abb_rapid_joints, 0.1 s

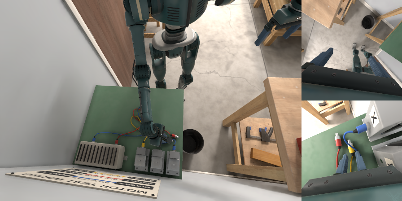R joints 44 7 3 47 22 -85 -70, 608 -241 20, 15 31 -94, 89 -46 0, 24. L joints -24 126 38 115 123 -84 43, 374 283 371, 0 0 -100, 0 -100 0, 110. Torso joints 508. Base. Camera 718 -259 838, -41 0 -91, 22 97 -10
T_ROB_R: MoveAbsJ [44.0,7.2,2.6,47.3,22.5,-84.9,-70.0], vmax, fine, tool0;
T_ROB_R: g_MoveTo 23.7;
T_ROB_L: MoveAbsJ [-24.3,125.6,38.0,115.5,122.6,-83.7,42.7], vmax, fine, tool0;
T_ROB_L: g_MoveTo 110.0;
Set_torso [508.1];
Set_base [0.0,0.0,0.0];

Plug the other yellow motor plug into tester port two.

T_ROB_R: MoveAbsJ [45.1,6.4,2.1,45.4,22.0,-83.6,-69.6], vmax, fine, tool0;
